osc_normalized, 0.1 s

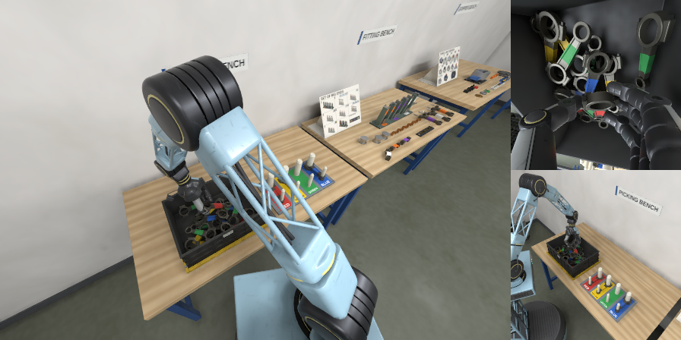R 522 353 907, -12 -27 -95, 96 23 -18, 58, tips 0 -33 175, 30 26 176, 0 47 179, -30 27 175. Base. Camera 20 192 1669, 67 -10 -74, -15 -99 0

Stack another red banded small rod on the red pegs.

[-0.004, -0.015, 0.143, 0.052, -0.024, 0.000, 0.44, 0.000, 0.000, 0.000, 0.000, 0.000, 0.000, 0.000, 0.000, 0.000, 0.000, 0.000, 0.000, 0.000, 0.000, 0.000]
